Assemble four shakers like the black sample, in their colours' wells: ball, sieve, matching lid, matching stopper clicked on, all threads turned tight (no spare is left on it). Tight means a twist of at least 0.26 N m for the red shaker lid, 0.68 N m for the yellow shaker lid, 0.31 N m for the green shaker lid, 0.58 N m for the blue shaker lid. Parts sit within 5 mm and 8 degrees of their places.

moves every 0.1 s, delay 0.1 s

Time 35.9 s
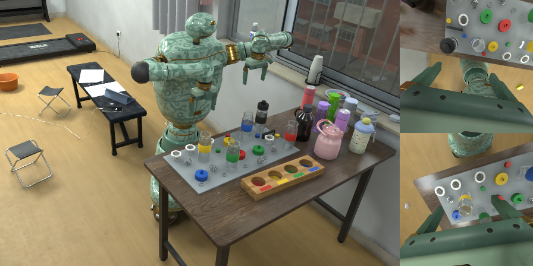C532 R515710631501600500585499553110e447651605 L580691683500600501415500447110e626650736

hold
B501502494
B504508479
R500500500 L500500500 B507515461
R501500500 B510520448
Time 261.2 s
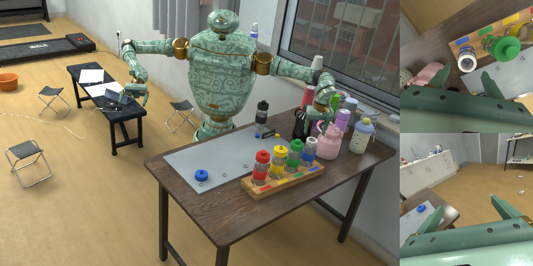C532 R425715649491529405400500509110e406684769 L646719608501600500400501507071e664677676

B519477532
B522473536
B524471540
B526468544
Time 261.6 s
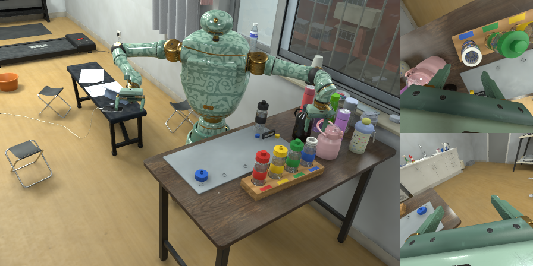C532 R424714634500529404400500500110e394684753 L647719614500600500400500498071e660677682

B528466547
B530463550
B532462552
B533461553
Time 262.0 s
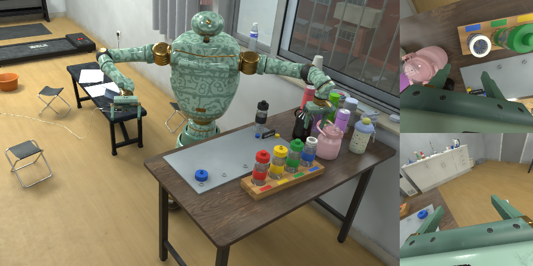C532 R425715611514529405401500486110e379684726 L648719622501600500401501484071e652677692

B533461554
B532461553
B532461554
B532462552
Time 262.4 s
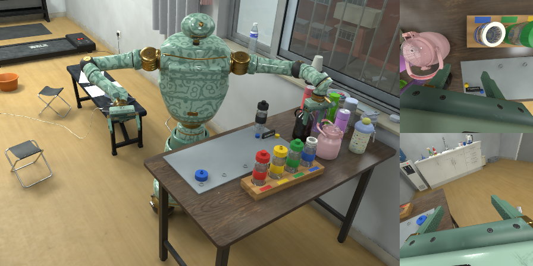C532 R429715586528529409404500471110e366684692 L648719632501600500405501469071e641677701

B531463551
B529465548
B527467546
B525470541
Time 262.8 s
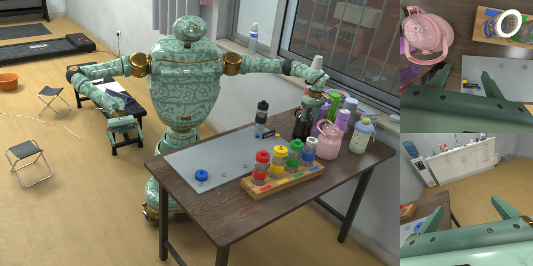C532 R437715564541529414410500457110e359684659 L647718641501600500411501455071e630677708

B523472538
B520475533
B517479528
B514483523
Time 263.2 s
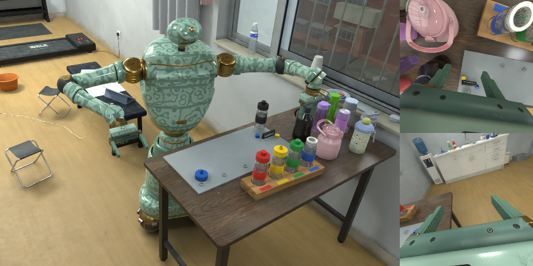C532 R444715548550529418415500448110e357684634 L645718646501600500416501446071e620677712

B510486518
B507490513
B504495507
hold
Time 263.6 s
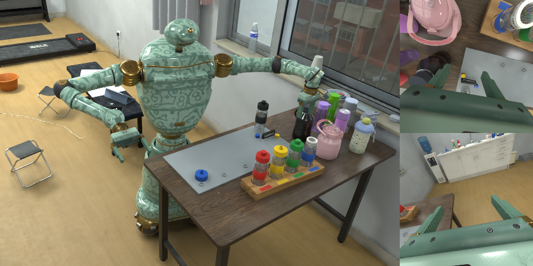C532 R448715541554529421417500444110e357684621 L644718650501600500418501442071e616677714

hold
hold
hold
hold
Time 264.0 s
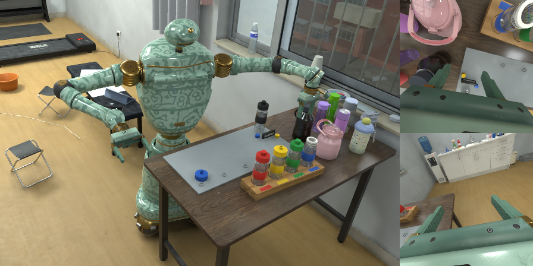C532 R448715541554529421417500444110e357684620 L644718650501600500419501442071e615677714

hold
L494506508500504500500
L487514516500508500500
L481521524500512500500
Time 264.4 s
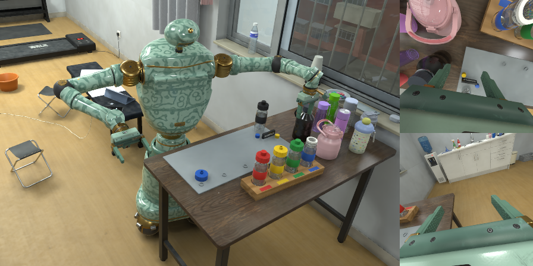C532 R448715541554529421417500444110e357684620 L642721653501600500415501447071e614676718

L477525528500515500500
L474528532500517500500
L473529533500517500500
L474532532500517500500
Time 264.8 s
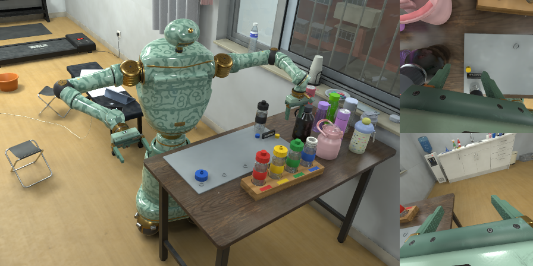C532 R448715541554529421417500444110e357684620 L633731663501600500407501464071e611672729

L476535528500517501500e488494523
L483539521500517501500e493502514
L489539514500515500500
L495534507500510500500
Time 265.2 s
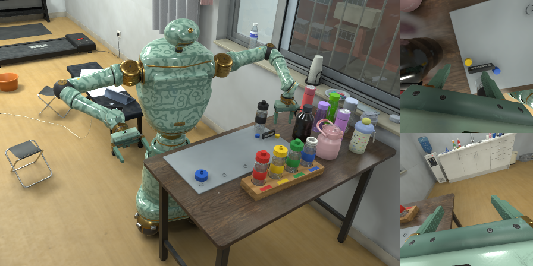C532 R448715541554529421417500444110e357684620 L624747673501600500401501488071e606669739

L497525503500505501500
L499513501500502501500
hold
hold
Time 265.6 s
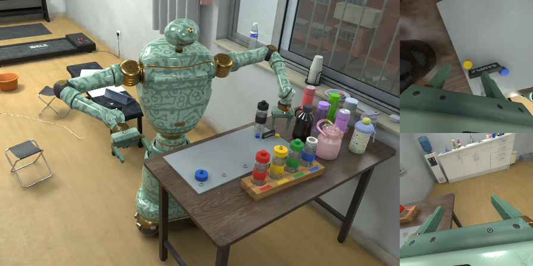C532 R448715541554529421417500444110e357684620 L623755675500600500400500495071e607670738

hold
hold
L498507498500500500468
L497516497
L498522498
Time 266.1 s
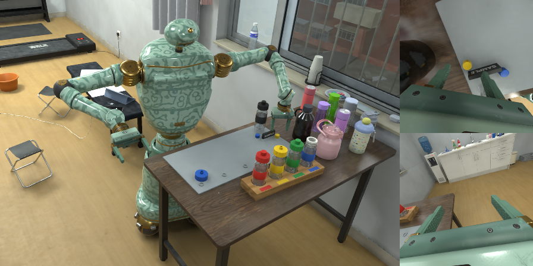C532 R448715541554529421417500444110e357684620 L622757674500600500400500495071e607670737

L499523499
L500519500
L501501499499500500510
hold
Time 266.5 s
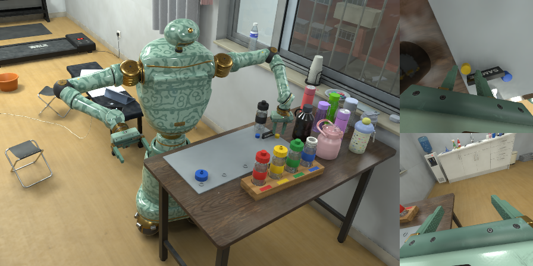C532 R448715541554529421417500444110e357684620 L622762674497600500400497496042e608672735

L499497500500500500500
hold
hold
hold
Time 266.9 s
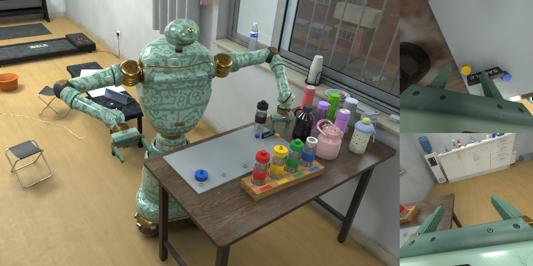C532 R448715541554529421417500444110e357684620 L622761673497600500400497496066e608672735

L500499501
L500498501500499500472
L500495501500496498500
L500494501500492497500
L500496502500490498500
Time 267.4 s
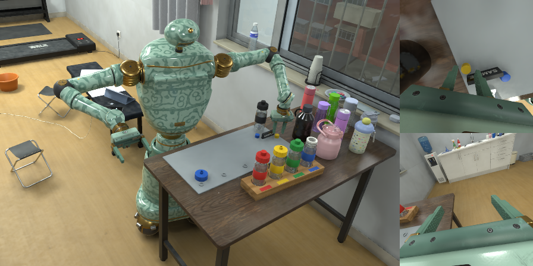C532 R448715541554529421417500444110e357684620 L622760674499600500400499492038e608671735

L499498502500490500500
hold
hold
hold
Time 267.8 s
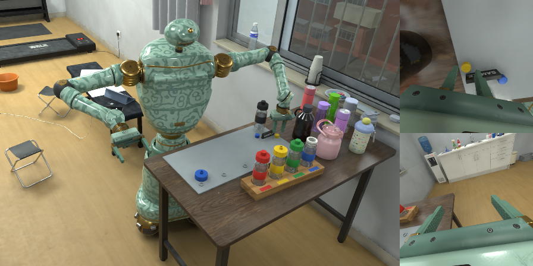C532 R448715541554529421417500444110e357684620 L621759674500600500402500481038e608671736

L500500500
L500503500
L500505499
L500506500
L500505500
L500505500
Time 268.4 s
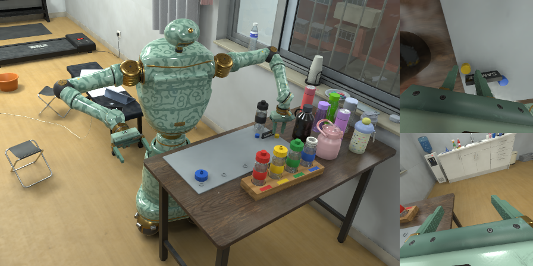C532 R448715541554529421417500444110e357684620 L621761674500600500402500481038e608671735

L500505500
L500506500
L500506501
L500506501
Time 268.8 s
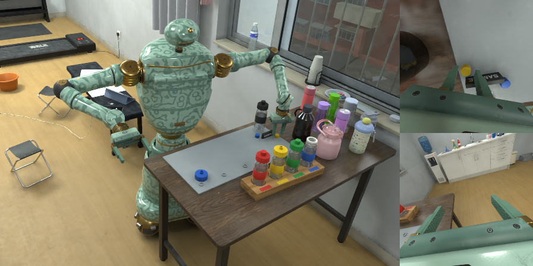C532 R448715541554529421417500444110e357684620 L621764674500600500402500481038e609672734

L500505500
L500505500
L500505500
L500504501
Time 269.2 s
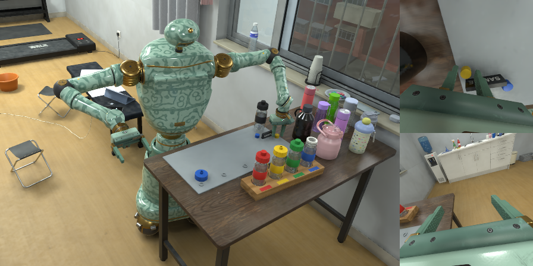C532 R448715541554529421417500444110e357684620 L622766674500600500402500481038e609672733

hold
hold
hold
L500499500500500500462
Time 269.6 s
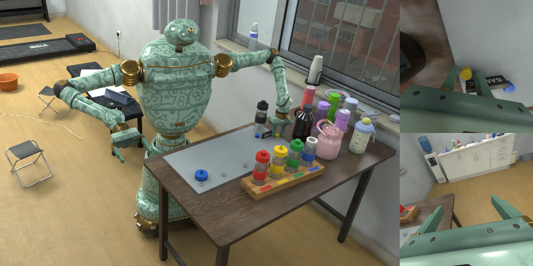C532 R448715541554529421417500444110e357684620 L622767674500600500402500481038e609673733

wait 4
L499500500
hold
hold
hold
L500487500
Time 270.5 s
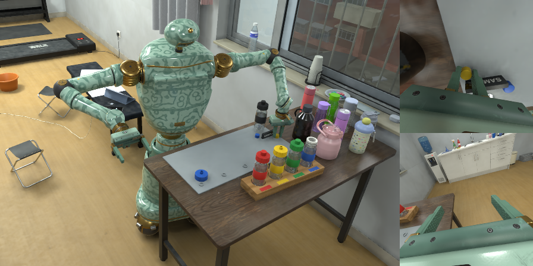C532 R448715541554529421417500444110e357684620 L621767674500600500402500481024e609673733

L500472499
L498460493
L496455485
L494458472500500500500
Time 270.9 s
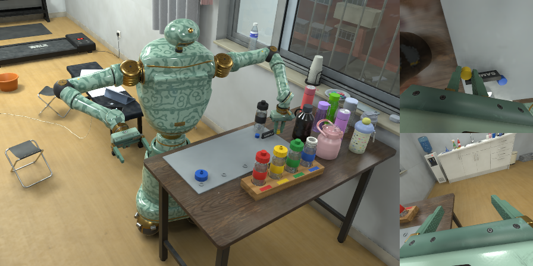C532 R448714541554529421417500444110e357684620 L621757673500600500402500481024e608670735

L491464460
L489471453
L488475450
L488476449
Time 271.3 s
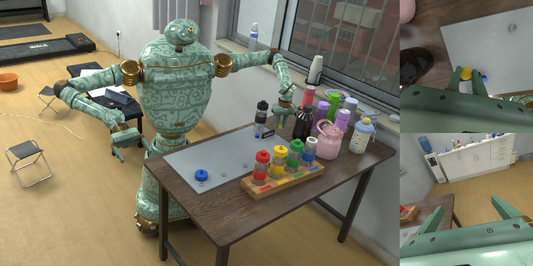C532 R448715541554529421417500444110e357684620 L618741655500600500402500481024e613675724

L488477449
L488476449e507515449
L488476449e504508447
L488476450
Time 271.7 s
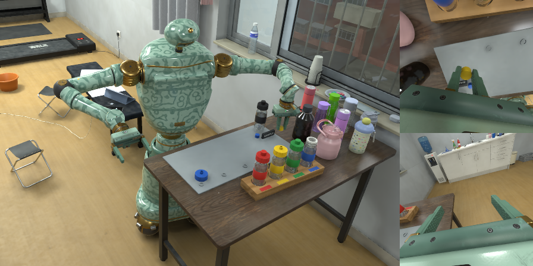C532 R448715541554529421417500444110e357683620 L614733637500600501402500481024e616681709

L488477450
L488476450
L488476450
L488476451499500500500
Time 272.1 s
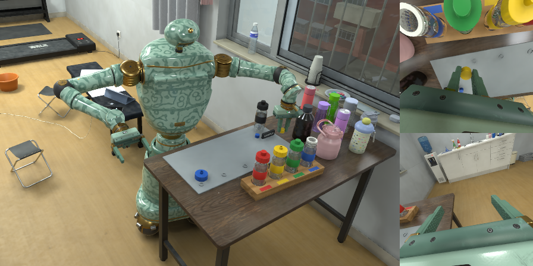C532 R448715541554529421417500444110e357684620 L610723616500600501402500481024e615681686

L488477451
L489477451
L489479452
L490491457
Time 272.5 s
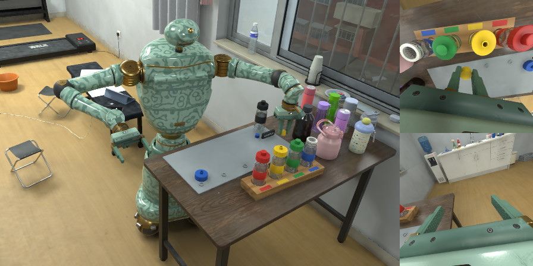C532 R448715541554529421417500444110e357684620 L606713595499600501402500481024e608676664

L491505465
L496517479
L499522493
L501516500
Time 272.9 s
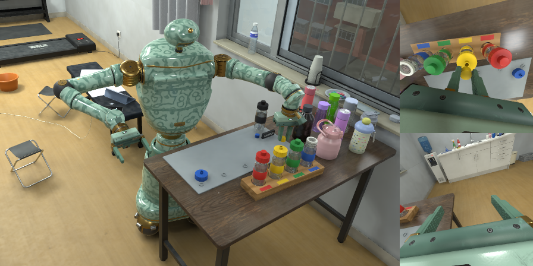C532 R448715541554529421417500444110e357684620 L602715580500600500402500481024e599677650

hold
hold
hold
L500500501
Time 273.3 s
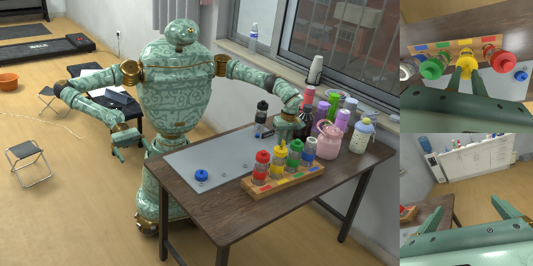C532 R448715541554529421417500444110e357684620 L603717580500600500402500481024e599678650

L499502501
L498504500
L498505500
L499505500
